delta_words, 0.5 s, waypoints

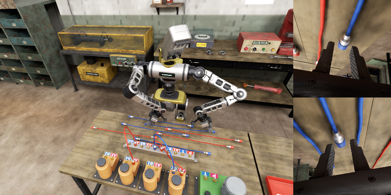R -40 997 939, -53 84 12, -21 1 -98, 29. L 439 996 845, 55 83 -11, 19 0 98, 29. Base. Camera 1838, -3 62 79, 100 6 0

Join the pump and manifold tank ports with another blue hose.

R right 4 down 24 away 3 tipaway 2 tipleft 8 close 29 L right 2 down 24 away 4 tipaway 0 close 29 B500500500
